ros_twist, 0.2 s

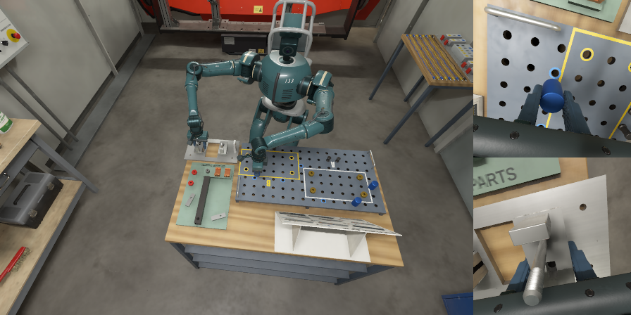R 517 -294 854, 1 0 -100, 38 -93 0, 45. L 563 97 934, 0 1 -100, -93 -38 0, 31. Base. Camera 1129 314 1915, -49 -29 -82, -48 88 -3

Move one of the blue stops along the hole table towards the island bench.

right_twist: {linear: {x: 0.000, y: 0.000, z: 0.000}, angular: {x: 0.00, y: 0.00, z: 0.00}}
right_gripper: {position: 0.035}
left_twist: {linear: {x: 0.004, y: -0.042, z: -0.064}, angular: {x: 0.00, y: 0.00, z: 0.00}}
left_gripper: {position: 0.000}
cmd_vel: {linear: {x: 0.000, y: 0.000}, angular: {z: 0.00}}
